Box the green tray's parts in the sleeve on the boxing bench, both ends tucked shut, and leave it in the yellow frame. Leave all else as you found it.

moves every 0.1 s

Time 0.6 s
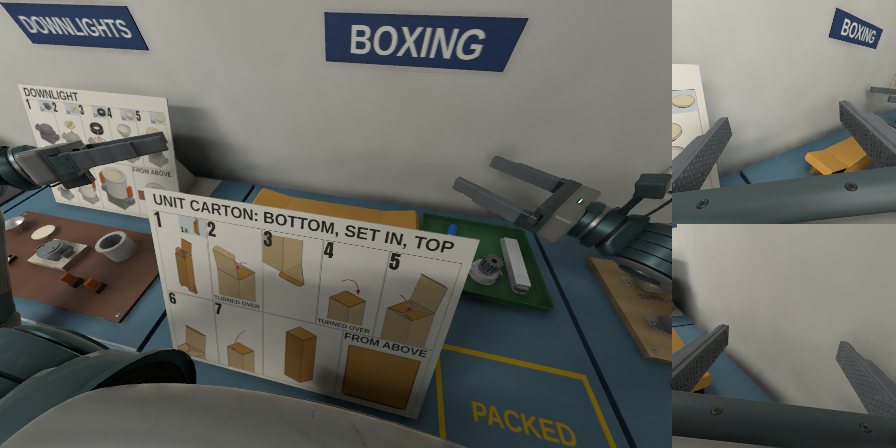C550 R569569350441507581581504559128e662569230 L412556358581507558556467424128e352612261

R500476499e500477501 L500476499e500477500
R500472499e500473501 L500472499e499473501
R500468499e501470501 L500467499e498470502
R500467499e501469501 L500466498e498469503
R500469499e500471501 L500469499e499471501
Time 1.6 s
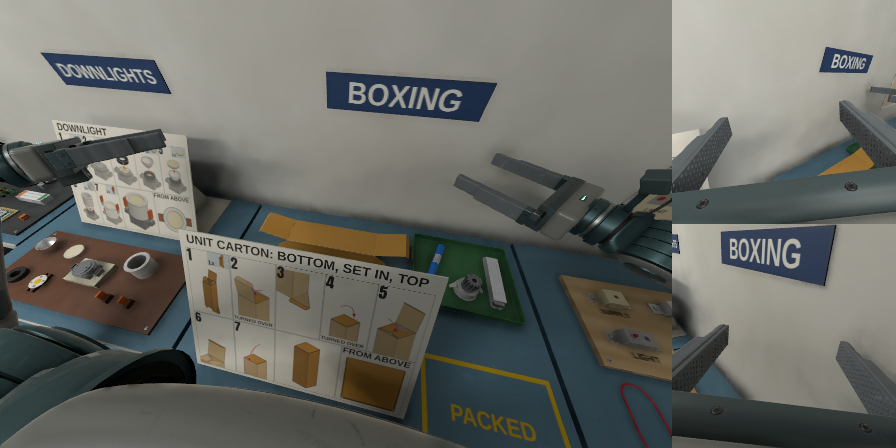C549 R569567350441507581581504559128e662568230 L412554358581507558556467424128e352611262

R500473499e500474501 L500473499e500474500
R500474499e500474500 L500473499e500474500
R500472499e500474501 L500472499e500473500
R500473499e500474500 L500473498e500474500
R500474498e500475500 L500474498e500475500
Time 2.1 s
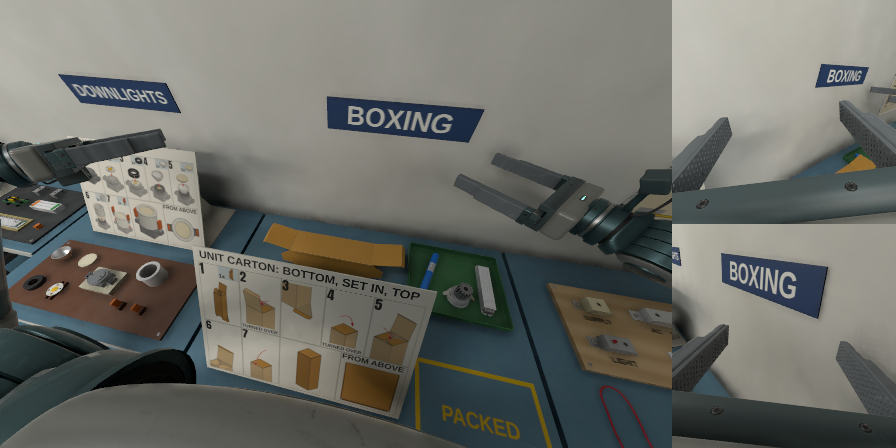C550 R569567350441507581581504559128e662567230 L412554358581507558556467424128e352610262

R500475498e500476500 L501475499e500476500
R500474499e500475500 L501474499e500475501
R500474499e500475501 L500474499e500474500
R500473499e500474501 L500473499e500474500
R500473499e500474501 L500473499e500474500
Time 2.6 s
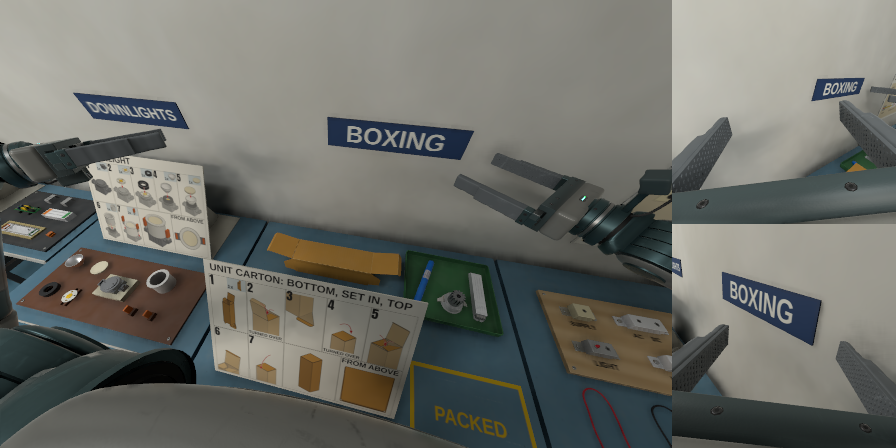C550 R569567350441507581581504559128e662568230 L412554358581507558556467424128e352611262

R500473499e500474501 L500473499e500474501
R500473499e500474501 L500473498e500474500
R500474498e500475500 L500474498e500474500
R500474498e500475500 L500473498e500474500
R500474498e500475500 L500474499e500474500
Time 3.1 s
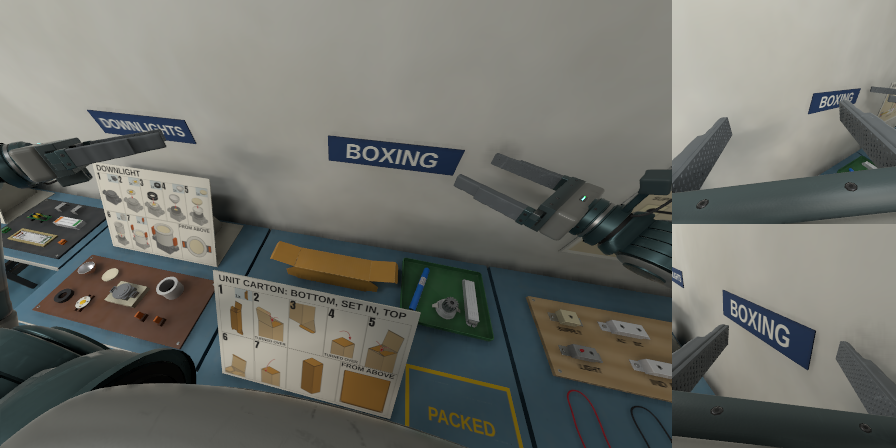C550 R569567350441507581581504559128e662568230 L412554358581507558556467424128e352611262

R500473499e500474501 L500473499e500474500
R500473499e500474501 L500473499e500474500
R500473499e500474501 L500473499e500474500
R500476499e500476500 L500475499e501476500
R500479498e499478500 L500479498e503478498
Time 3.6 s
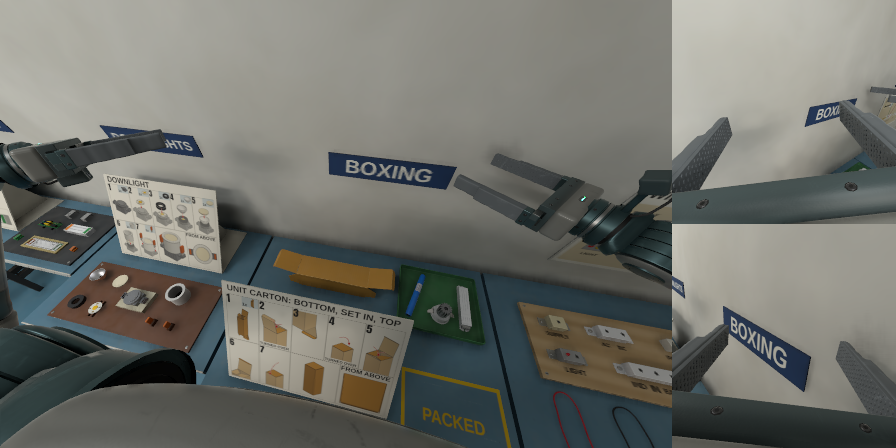C549 R569567350441507581581504559128e662568230 L412554358581507558556467424128e352612262

R500484498e499483500 L500484498e502483498
R500489499e500489500 L500489498e501489499
Le500495500
R500497499 L500497499
hold
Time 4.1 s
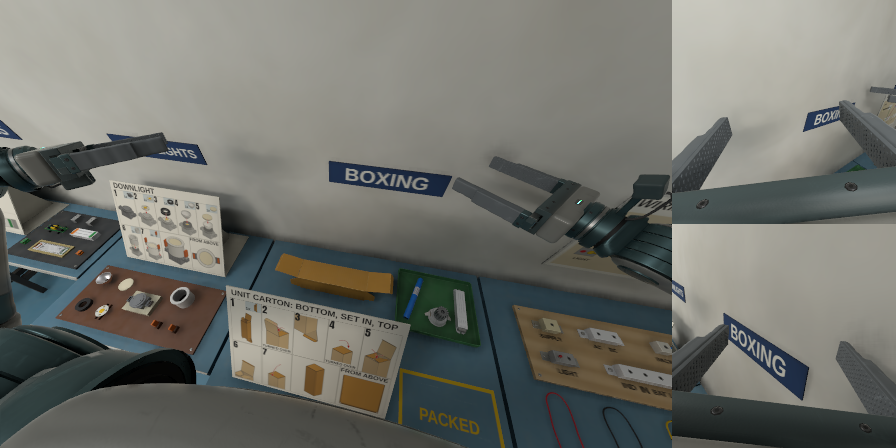C549 R569569350441507581581504559128e662569230 L412556358581507558556467424128e353613261

hold
hold
R486517486502495498500
R472537473503490496500
R461552464504485494500
R458555463504484493500
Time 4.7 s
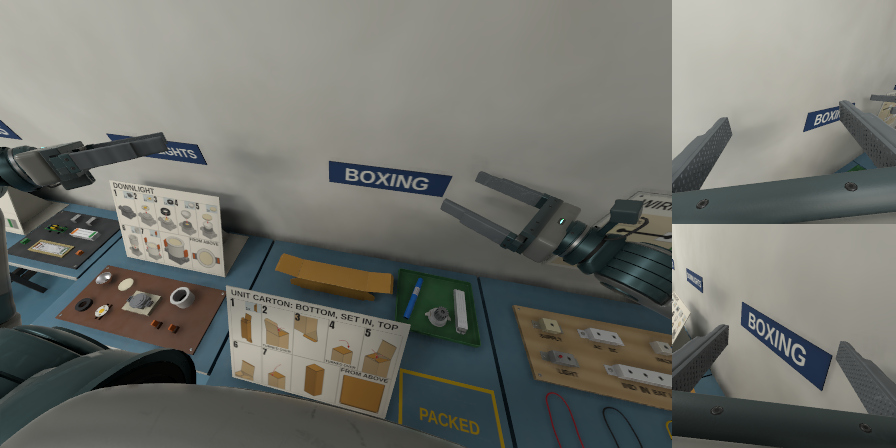C549 R562579343434508575575499566128e661572228 L412556358581507558556467424128e353613261

R456557469502484492500
R454557475500484490500
R456553485499485488500
R459547492498487487500
R461544498497488486495 L500499499
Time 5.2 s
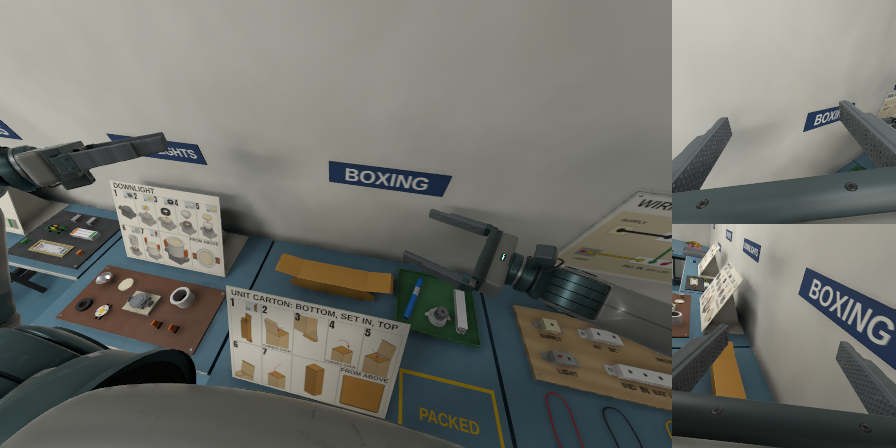C549 R543602334421517559558489581128e660576240 L412556358581507558556467424128e352613261

R459545504495488485500
R456549508494487482495
R453553512493487480500
R451556514492487479497e458471598
R450557514490489479500
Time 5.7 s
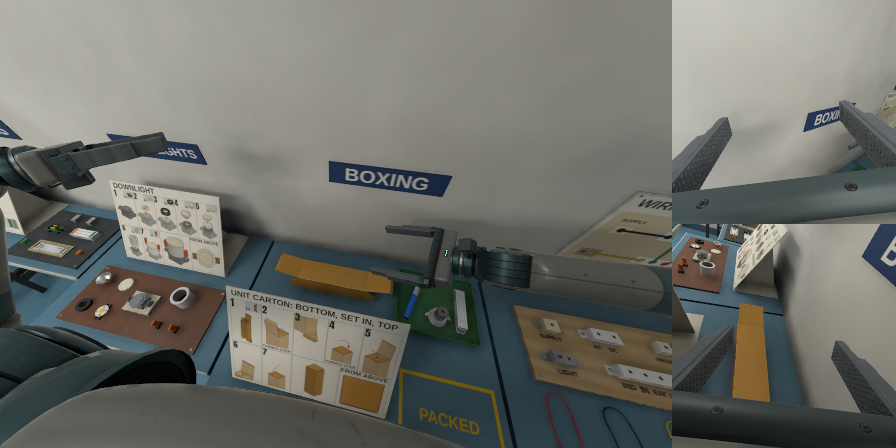C550 R523624339419541541538484591117e650568275 L412556358581507558556467424128e352613261

R450557512489490479497
R451558508488492480500
R452558506487494481494
R452559503486496482500
R453556502485497483500e404483564
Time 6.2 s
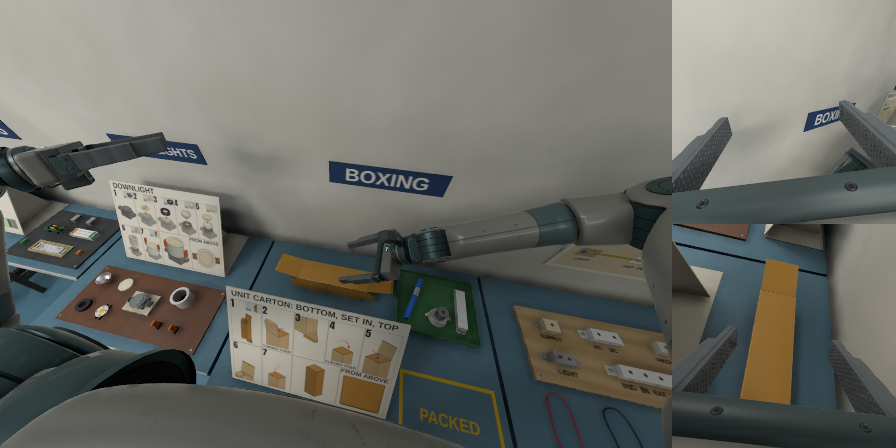C550 R502650343430568522523493597108e619558312 L412556358581507558556467424128e353613260

R466541501489499488500e424487544
R482522500494500493500e455493523
Re483496508
R501500497
hold
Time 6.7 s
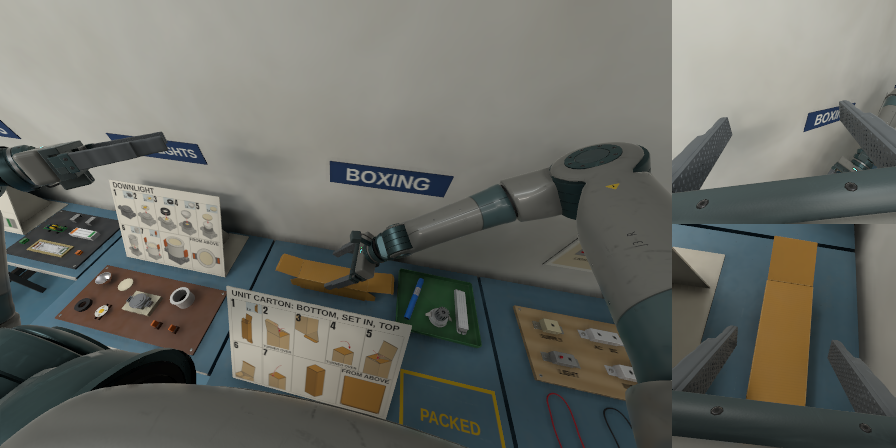C550 R494661343438577514522500598108e601555322 L413556357581507558556467424128e353613260

hold
hold
hold
R500499498
R500498497
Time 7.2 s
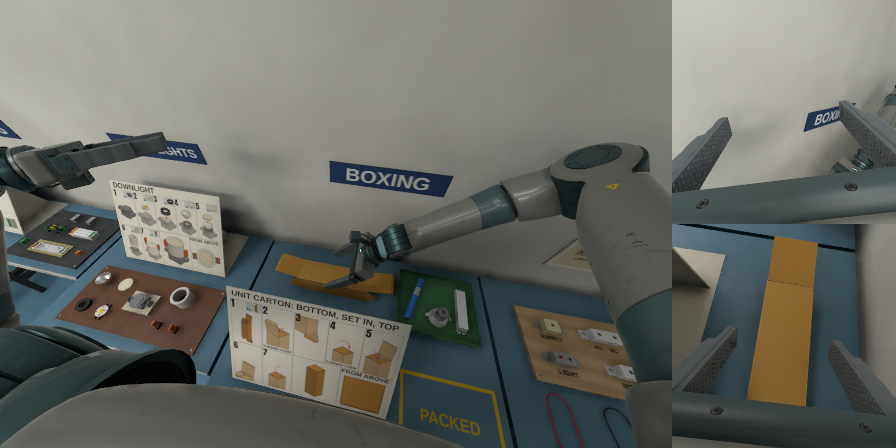C550 R493661343438577514522500598108e601555322 L412556357581507558556467424128e353613260

hold
hold
hold
R490513501
R480526504
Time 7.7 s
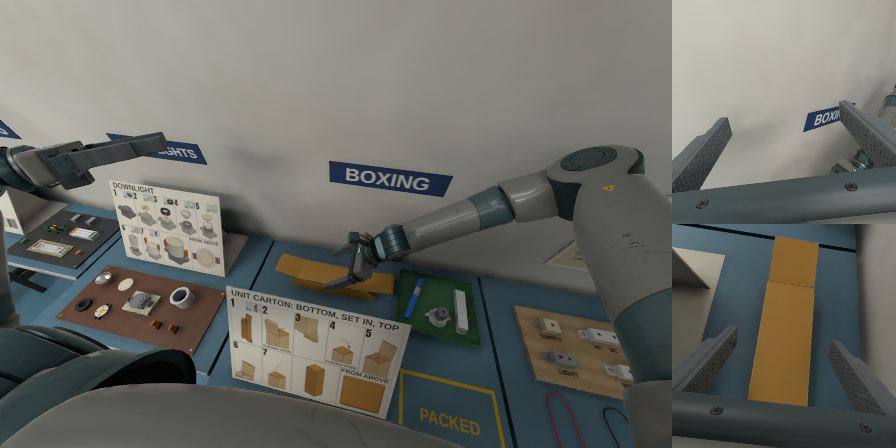C550 R491663343438577514522500598108e600556323 L412556357581507558556467424128e353613261

R472537506
R470538508
R471537507
R474533506
R479526504
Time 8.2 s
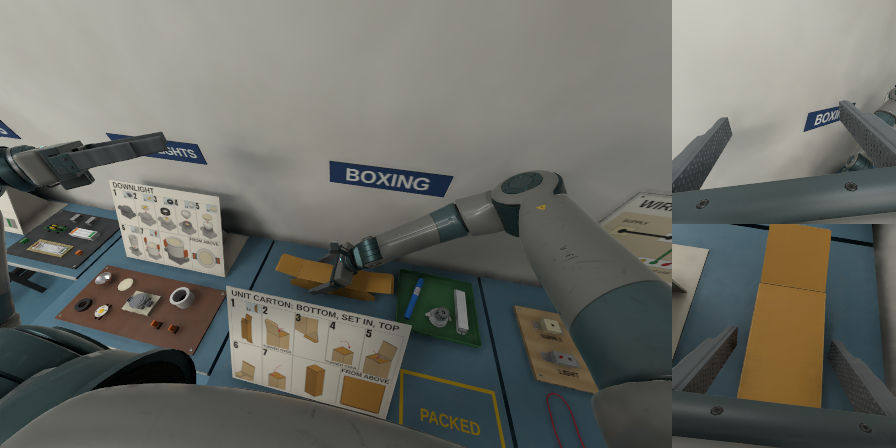C550 R479679347438577513521500598108e586570326 L412556357581507558556467424128e353612260

R485519503
R491511501
hold
hold
R501499499500500500460
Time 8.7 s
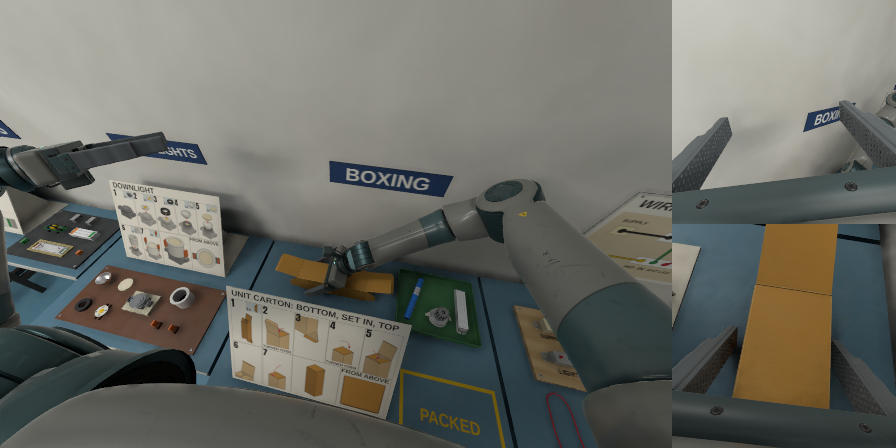C550 R476683347438577514522500598108e581575326 L412556357581507558556467424128e353612260

R501499499500500500460
R501499499500500500465
hold
hold
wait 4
R500478498
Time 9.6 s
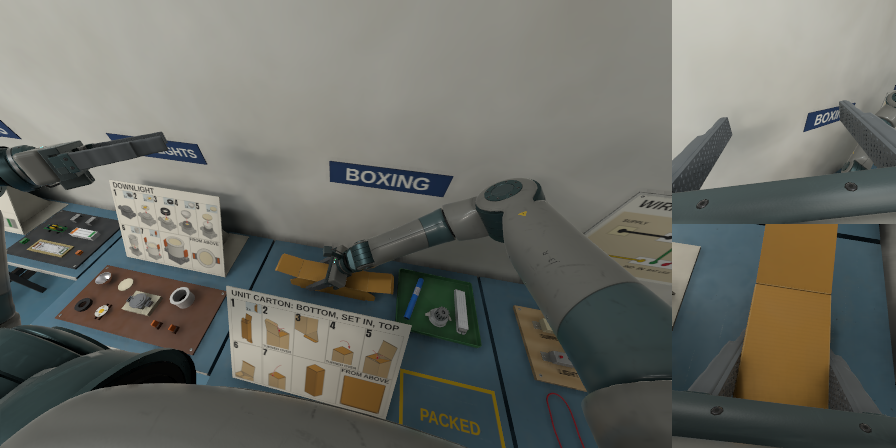C550 R476683347438578514522500598071e581575326 L412556357581507558556467424128e353613260

R500457498e506467505
R500437496e509451506
R500429493e507440506
R499425492e505433505
R499423491e500427502
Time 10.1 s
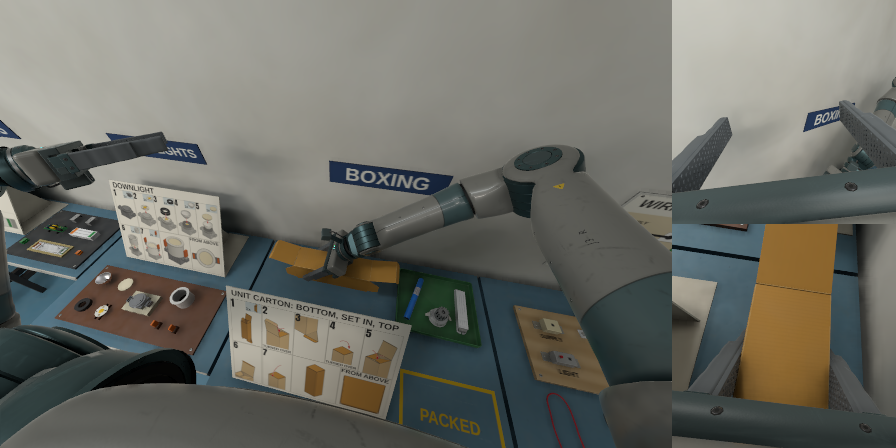C550 R475658346438577514522500598071e585556328 L412556357581507558556467424128e353612260

R499422491e498423498
R499422491500499500500e493420494
R499422491
R499423491
R499433491
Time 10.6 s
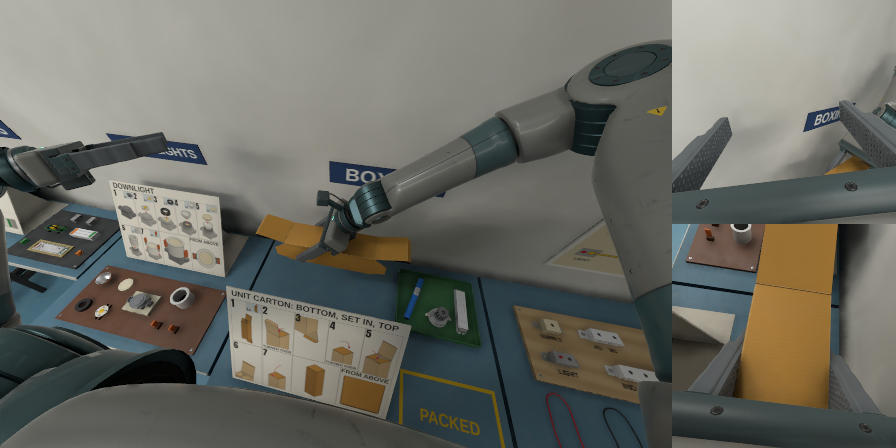C550 R475625343438577514522500598071e584522324 L412556357581507558556467424128e353613260

R499443492e477424476
R499451493e477433475
R500463495e480449479
R500478496e485469487
hold
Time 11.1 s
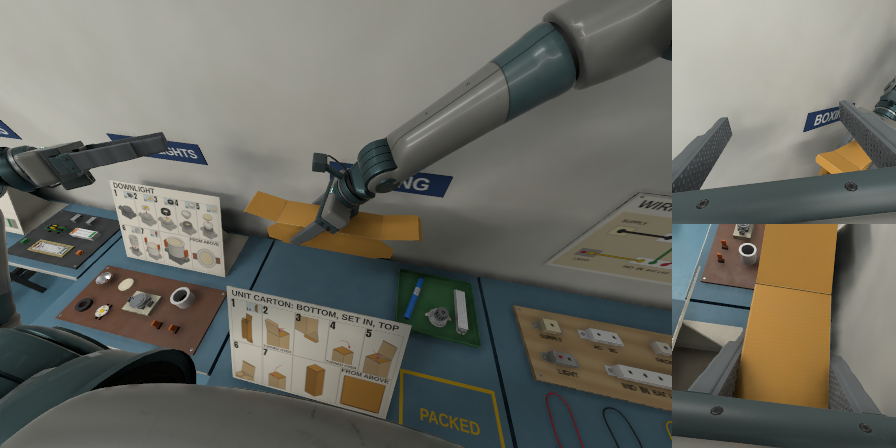C550 R474606342438577514521500598071e577496315 L412556358581507558556467424128e353613261

hold
hold
hold
hold
hold
R501500497
